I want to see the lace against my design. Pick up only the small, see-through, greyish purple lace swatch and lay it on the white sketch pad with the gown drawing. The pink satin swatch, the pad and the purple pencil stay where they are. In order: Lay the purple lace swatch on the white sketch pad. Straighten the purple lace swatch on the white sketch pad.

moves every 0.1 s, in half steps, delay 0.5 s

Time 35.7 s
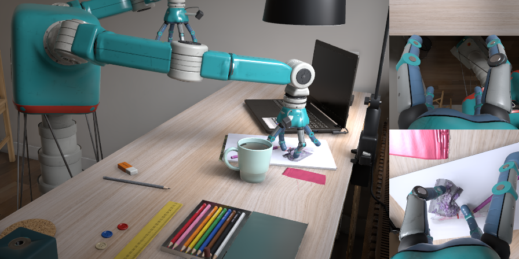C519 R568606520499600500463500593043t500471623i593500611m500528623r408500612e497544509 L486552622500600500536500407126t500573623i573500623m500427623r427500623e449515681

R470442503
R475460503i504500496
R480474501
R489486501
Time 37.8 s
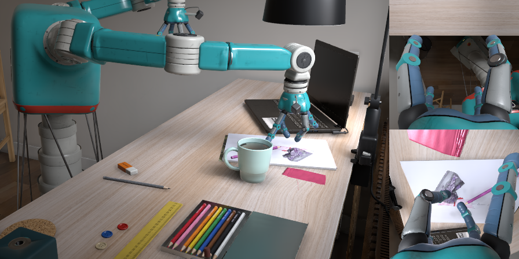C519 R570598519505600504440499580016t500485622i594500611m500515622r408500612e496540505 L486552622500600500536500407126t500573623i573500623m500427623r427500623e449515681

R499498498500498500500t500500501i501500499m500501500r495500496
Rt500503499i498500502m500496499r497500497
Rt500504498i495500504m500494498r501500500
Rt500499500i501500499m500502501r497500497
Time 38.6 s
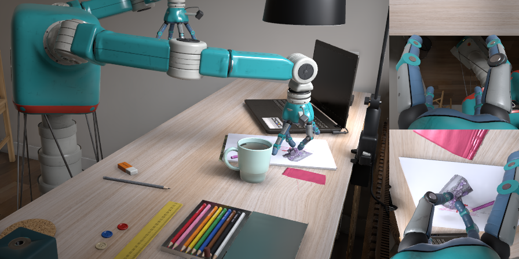C519 R572603519506600506435500576005t500491621i594500611m500509620r407500611e497543508 L486552622500600500536500407126t500573623i573500623m500427623r427500623e449515681

R499508498
R498508501
R498508501
R498506501
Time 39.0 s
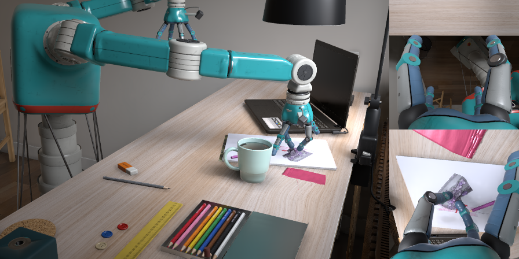C519 R572604519506600506435500576012t500487623i596500609m500513623r404500609e496544507 L486552622500600500536500407126t500573623i573500623m500427623r427500623e449515681

R497506499
R497504499
R498504501
R500504500
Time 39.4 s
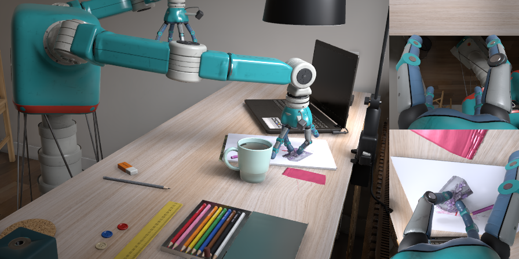C519 R572607519506600506435500576012t500487623i596500609m500513623r404500608e497545508 L486552622500600500536500407126t500573623i573500623m500427623r427500623e449515681

R497496499
R499496498m500501500
hold
hold
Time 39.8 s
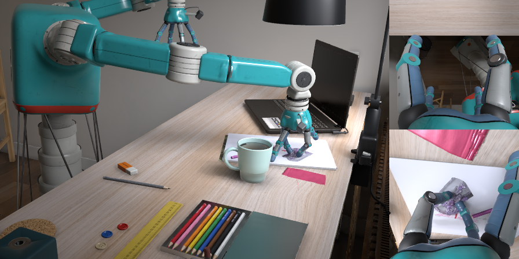C519 R572608519506600506435500576012t500487623i596500609m500513623r404500608e497546508 L486552622500600500536500407126t500573623i573500623m500427623r427500623e449515681

hold
hold
hold
R498500501t500496500m500505500
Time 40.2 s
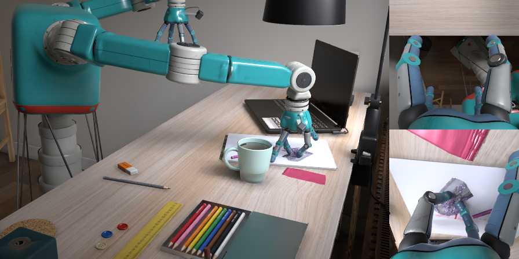C519 R572608519506600506435499576012t500487623i596500609m500513623r404500608e497546508 L486552622500600500536500407126t500573623i573500623m500427623r427500623e449515681

Rt500488500m500514500
Rm500517500
Rt500490500m500516500
Rt500493500m500505501
Rm500499501
Rm500496501
R499498498t500501500
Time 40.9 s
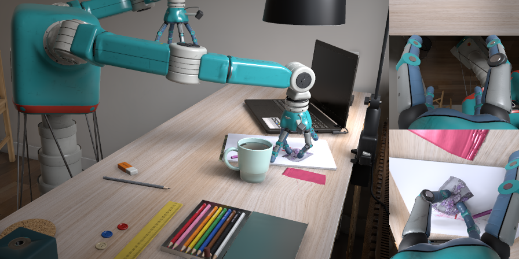C519 R572609519506600506435500576031t500478623i596500609m500523623r404500608e497546508 L486552622500600500536500407126t500573623i573500623m500427623r427500623e449515681

Rt500503500m500496500
hold
R499496498
R499486498
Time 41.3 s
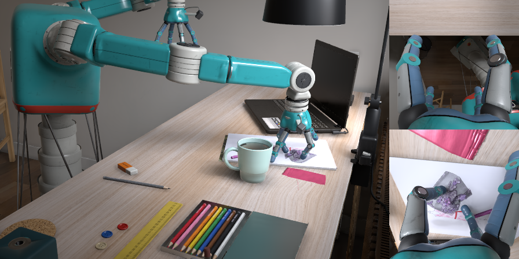C519 R572609519506600506435499576042t500472623i596500609m500528623r404500608e497546508 L486552622500600500536500407126t500573623i573500623m500427623r427500623e449515681

R497472499t500496500m500503499
R494450501t500489500m500512500
R491436500m500512500
R484424499t500493500
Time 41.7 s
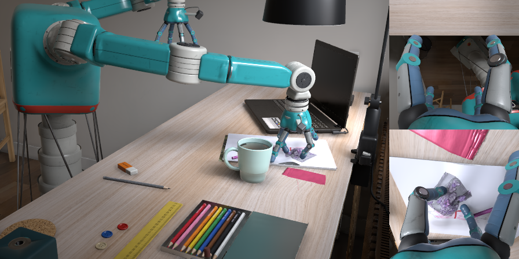C519 R572608519506600506435499576037t500474623i596500609m500525623r404500608e497546508 L486552622500600500536500407126t500573623i573500623m500427623r427500623e449515681

R477420503
R470428503
R470444503
R474460502
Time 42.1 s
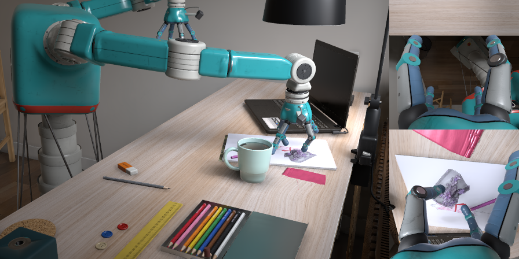C519 R571599519507600506435500576053t500466623i596500609m500533623r404500608e496541504 L486552622500600500536500407126t500573623i573500623m500427623r427500623e449515681

R481474503
R489486501
R496494500500502500500
hold
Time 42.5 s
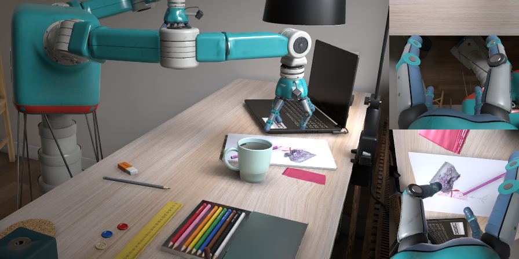C519 R566584520507600506435500576059t500463623i596500609m500536623r404500608e492533496 L486552622500600500536500407126t500573623i573500623m500427623r427500623e449515681

hold
hold
hold
hold
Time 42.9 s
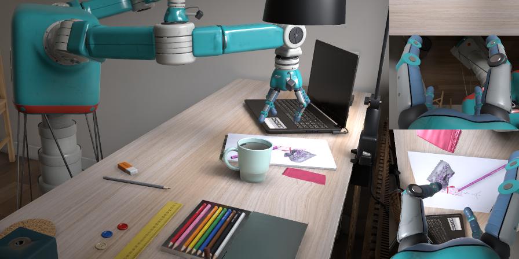C519 R563581520507600506436500576059t500463623i596500609m500536623r404500608e490532494 L486552622500600500536500407126t500573623i573500623m500427623r427500623e449515681

hold
hold
hold
hold
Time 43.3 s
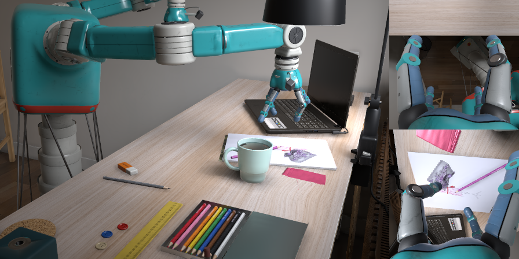C519 R563581520507600506436500577059t500463623i596500609m500536623r404500608e490532494 L486552622500600500536500407126t500573623i573500623m500427623r427500623e449515681

hold
hold
hold
hold
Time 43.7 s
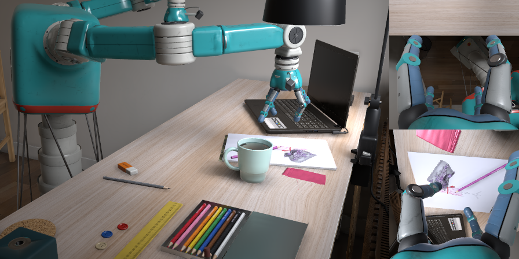C519 R563581520507600506436500577059t500463623i596500609m500536623r404500608e490532494 L486552622500600500536500407126t500573623i573500623m500427623r427500623e449515681

done
